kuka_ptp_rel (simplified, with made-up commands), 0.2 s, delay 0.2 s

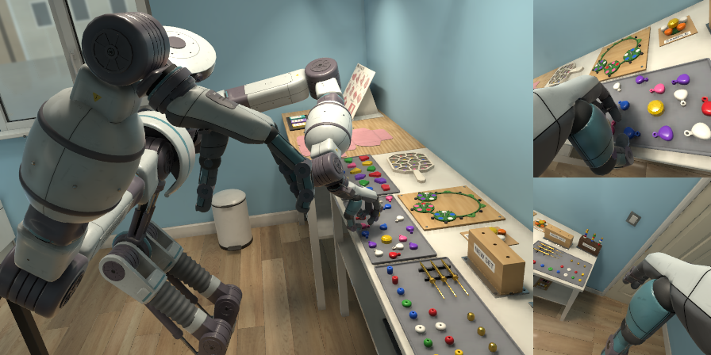R joints 17 82 65 97 87 -105 0, 475 -703 1300, 0 0 -100, 100 0 0, 119, tips 21 -14 152, 30 130 154, 6 130 155. L joints 130 13 -114 111 68 -94 141, 646 -60 880, 0 0 -100, -75 -66 0, 14, tips 24 -34 134, 26 -82 135, 9 -54 92. Torso joints 407. Camera 611 -1231 1546, -19 91 -37, 98 15 -13

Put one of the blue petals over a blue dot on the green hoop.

L: PTP_REL {A1 -0.39, A2 -0.26, A3 -0.24, A4 -0.40, A5 -0.70, A6 0.46, A7 -0.57}
L: GRIP(13.5)
